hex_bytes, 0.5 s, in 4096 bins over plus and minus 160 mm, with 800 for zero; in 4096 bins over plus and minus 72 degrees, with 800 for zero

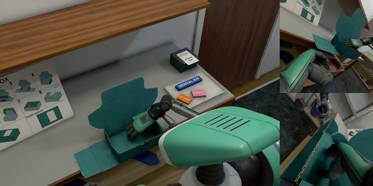R -9 1093 837, -15 96 23, -87 -2 -49, 57, tips 11 15 124, 18 90 125, 4 85 125, -12 86 121, -28 88 109. L -169 1126 567, 86 29 43, 45 1 -90, 42, tips 15 -19 124, 21 -75 125, 4 -76 125, -13 -77 122, -27 -79 109. Base. Camera 1110, 0 70 71, 100 1 0

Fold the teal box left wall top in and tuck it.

80080080080080080058F8008008008008008008008008008008008008008008008945047AC7F88237FD8C68018268018007EE8027F47F98008008008008008008007FC800802
